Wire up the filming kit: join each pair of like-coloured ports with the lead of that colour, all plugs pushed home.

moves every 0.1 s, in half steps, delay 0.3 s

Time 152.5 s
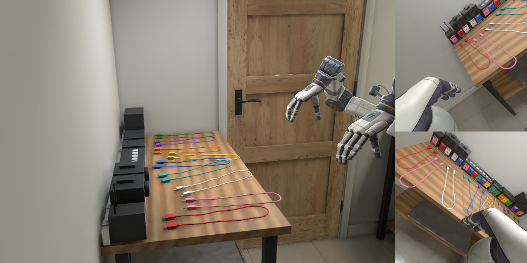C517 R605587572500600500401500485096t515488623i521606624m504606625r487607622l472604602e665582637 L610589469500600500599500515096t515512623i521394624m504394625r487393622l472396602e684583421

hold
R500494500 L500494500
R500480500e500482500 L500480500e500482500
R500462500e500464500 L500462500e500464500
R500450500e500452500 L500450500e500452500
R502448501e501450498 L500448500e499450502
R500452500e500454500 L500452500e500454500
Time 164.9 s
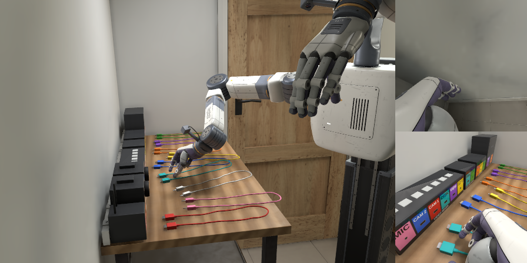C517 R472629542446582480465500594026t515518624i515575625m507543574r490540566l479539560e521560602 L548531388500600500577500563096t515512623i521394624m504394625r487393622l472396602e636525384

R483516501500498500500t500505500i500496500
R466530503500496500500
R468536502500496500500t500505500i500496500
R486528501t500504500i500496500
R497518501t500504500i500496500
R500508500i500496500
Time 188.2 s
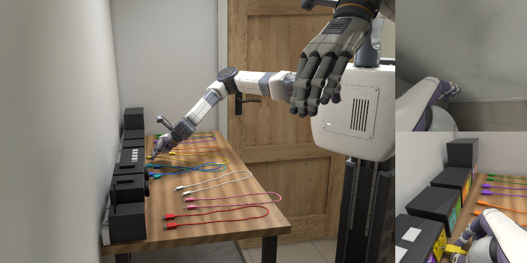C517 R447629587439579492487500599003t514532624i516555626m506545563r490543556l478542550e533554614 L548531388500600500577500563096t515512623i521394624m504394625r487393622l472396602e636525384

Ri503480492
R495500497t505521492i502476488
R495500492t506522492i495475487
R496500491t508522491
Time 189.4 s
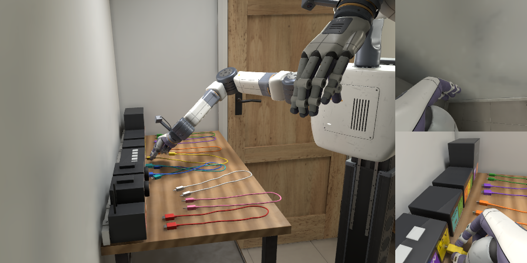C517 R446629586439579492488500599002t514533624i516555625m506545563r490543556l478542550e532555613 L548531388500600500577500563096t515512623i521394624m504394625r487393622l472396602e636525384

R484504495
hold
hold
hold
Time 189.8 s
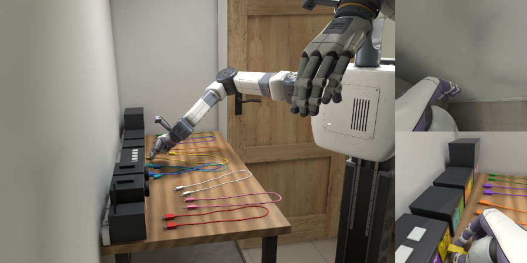C517 R446629586439579493488500599002t514533624i516555625m506545563r490543556l478542550e532555612 L548531388500600500577500563096t515512623i521394624m504394625r487393622l472396602e636525384

R490504497
R494504499
hold
hold
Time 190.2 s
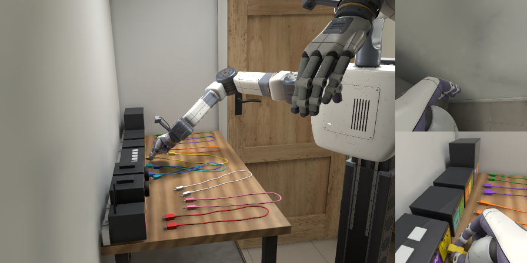C517 R445629586439579493488500599002t515533624i516555625m506545563r490543556l478542550e531555612 L548531388500600500577500563096t515512623i521394624m504394625r487393622l472396602e636525384

hold
Rt505514496i502487495
R492502498t500501500i500499500
Rt500498500i500502500
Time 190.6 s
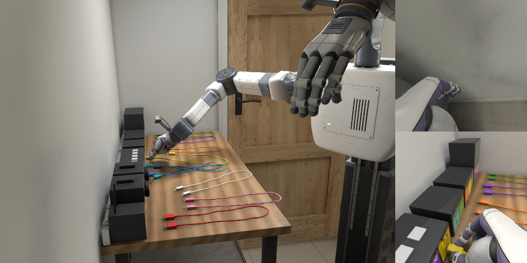C517 R446629586439579492488500599002t516533624i516555625m506545563r490543556l478542550e532555613 L548531388500600500577500563096t515512623i521394624m504394625r487393622l472396602e636525384

Rt500496500i500504500
Rt500495499i499507499m500500502r500499502l500499501
Rt500496500i499508499m500499505r500499504l500499503
Rt500501500i499505500m500497506l501498506
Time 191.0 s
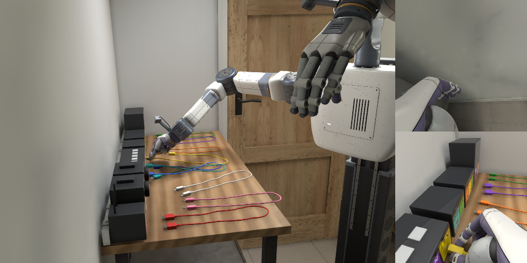C517 R445629586439579492487500599004t515532624i516557626m506545563r490543556l478542550e532555612 L548531388500600500577500563096t515512623i521394624m504394625r487393622l472396602e636525384

Rm500499506r500499506l500499504
Rt500502500m500501504
R502500501i500499500m500501504r500499505l500500502
Rr500499503
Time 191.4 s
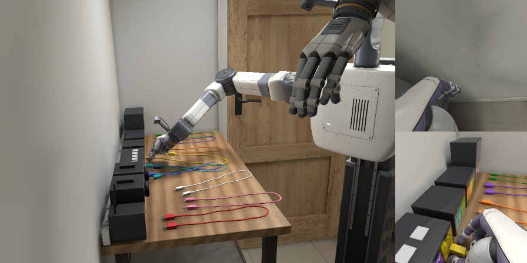C517 R445630585439579492487500599011t515528624i515564625m507543567r490542559l478540554e531555612 L548531388500600500577500563096t515512623i521394624m504394625r487393622l472396602e636525384

Rr500500502
R509502501500500504500m500500502r500500501l501500502
R521506501499498513500
R529508501497498521500
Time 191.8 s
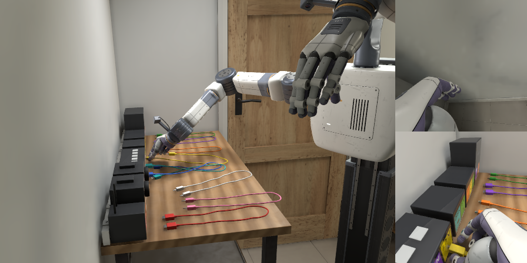C517 R445630586439579492487500599009t515530624i515565625m507543572r490540565l478540557e532555612 L547531388500600500577500563096t515512623i521394624m504394625r487393622l472396602e636525384

R531508502496496526500l500499501
R524504503495498523500
R512502500497498512500
R503500499
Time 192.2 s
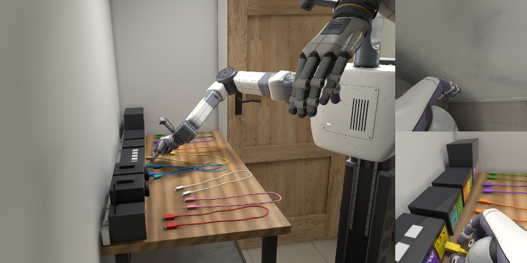C517 R448630586433574491487500599009t515530624i515564625m507543574r490540566l479540559e533554614 L547531388500600500577500563096t515512623i521394624m504394625r487393622l472396602e636525384

hold
hold
R500498500t500504500i501495500
R499498497
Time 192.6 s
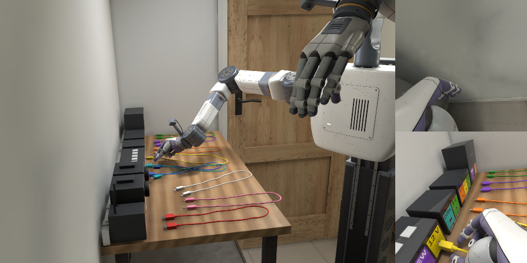C517 R451630586426566489485500599009t515530624i515564625m507543574r490540566l478539559e535554615 L548531388500600500577500563096t515512623i521394624m504394625r487393622l472396602e636525384

R499498497t500504500i501495500
Rt500504500i500495500
R498500499i500495500
R497500501t499503500i500495500
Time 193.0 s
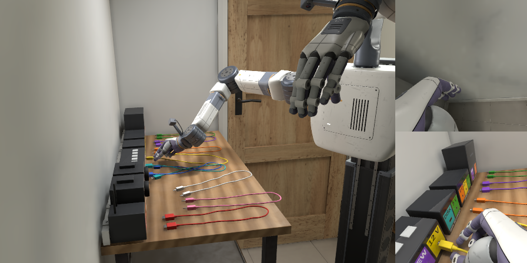C517 R451630586426566489485500599004t515533624i516560626m507543574r490540566l478539559e535553615 L548531388500600500577500563096t515512623i521394624m504394625r487393622l472396602e636525384

R495498501t500504500i500499500
R491498504t500504500
R487498502t501500500i500497499
R486500501t501507497i502489496m500500499r500500499l501501499
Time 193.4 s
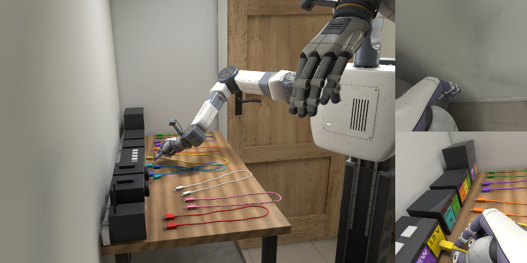C517 R451630586426566489485500599000t515536624i516556626m507543574r490540566l478539559e535554615 L548531388500600500577500563096t515512623i521394624m504394625r487393622l472396602e636525384

R487500499t501511496i502485495m500500497r500500497l501501498
Rt501507498i502491497l501500497
Rt501507498i501490497m500500497r500500497l500500497
Rt502508497i502489496m500500497r500500497
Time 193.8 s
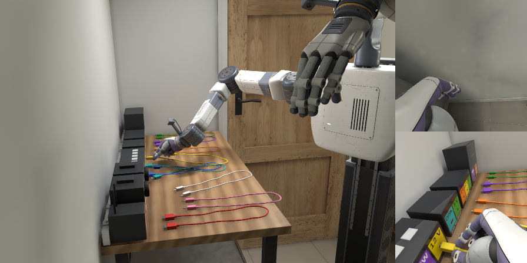C517 R450630587426566489485500599000t515537624i516555625m507543574r490540566l479539559e535554615 L548531388500600500577500563096t515512623i521394624m504394625r487393622l472396602e636525384

Rt502510497i502488496r500501498
R488502493t502511496i502487495m500500497r500501498l500501499
R485502491t502512496i503486495r500501498l500501498
R483504490t502513496i503485495
R480504490t502514496i503484494m500501498r500501498
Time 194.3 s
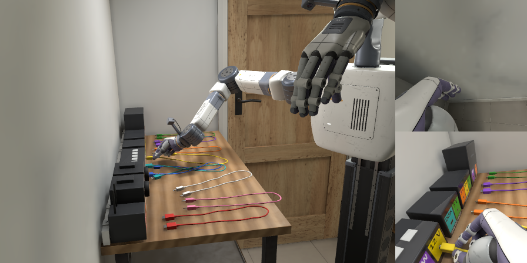C517 R449630587426566489486500599000t514538624i516554626m507544569r490541561l479540555e535554615 L548531388500600500577500563096t515512623i521394624m504394625r487393622l472396602e636525384

R482504491t502515495i502483493
R480500490t502517494i502482492r500501498l500501499
R480502490t503518493i504481492m500500499
R478504489t503519492i503480491m500500498l500501499
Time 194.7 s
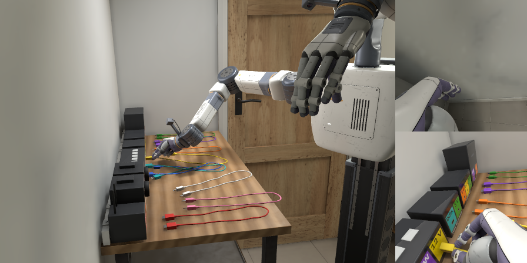C517 R449630587426566489486500599000t515538624i517553626m507544566r490542559l478540554e534554614 L548531388500600500577500563096t515512623i521394624m504394625r487393622l472396602e636525384

R482502491t502521492i502479491r500501499l500500499
R494504494
R499504497
Rt503519493i504481491m500500499r499500499l501500499
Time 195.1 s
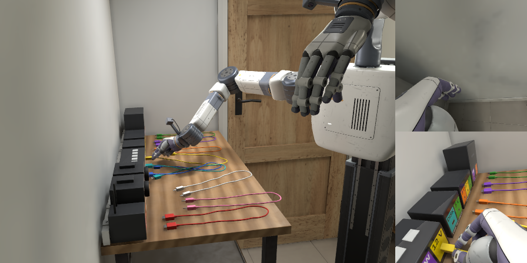C517 R449630586426566490486500599000t514538624i516553625m507545565r490542558l478542553e534554614 L549531388500600500577500563096t515512623i521394624m504394625r487393622l472396602e636525384

Rt502513496i503486495l501500500
Rt501507498i501492497m500500502r500499501l501500501
Rm500499504r500499503l500499502
R496504495r500500502
